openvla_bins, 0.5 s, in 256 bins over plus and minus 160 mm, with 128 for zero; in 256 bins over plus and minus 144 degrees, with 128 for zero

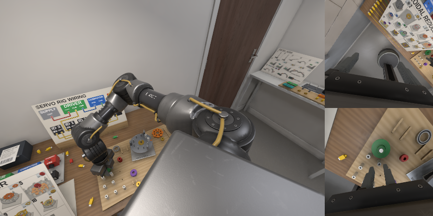R -271 317 657, 0 74 67, 20 -66 73, 26. L -588 336 88, 0 74 67, 50 -58 64, 110. Base. Head -60 42. Camera 753, 0 -74 -67

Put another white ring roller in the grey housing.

128 141 141 128 128 128 60 128 128 128 128 128 128 255 128 128 128 128 128
